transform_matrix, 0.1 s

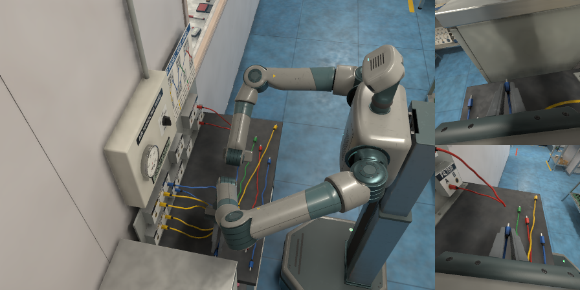R 551 -144 80, 2 -71 -71, -100 -3 -1, 16. L 550 369 81, 2 71 -71, 100 -2 0, 16. Base. Camera 325 1038 1515, 18 -63 -75, -97 -23 -4
right matrix: 0.014 -1.000 0.024 0.551 -0.707 -0.027 -0.706 -0.144 0.707 -0.008 -0.707 0.080; gripper: 0.016
left matrix: 0.013 1.000 0.019 0.550 0.706 -0.023 0.708 0.369 0.708 0.004 -0.706 0.081; gripper: 0.016
base: 0.000 0.000 0.000

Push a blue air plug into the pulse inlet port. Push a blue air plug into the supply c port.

right matrix: 0.107 -0.989 0.104 0.560 -0.699 -0.149 -0.699 -0.158 0.707 0.002 -0.707 0.147; gripper: 0.000
left matrix: 0.124 0.985 0.117 0.560 0.697 -0.171 0.697 0.345 0.706 -0.005 -0.708 0.147; gripper: 0.000
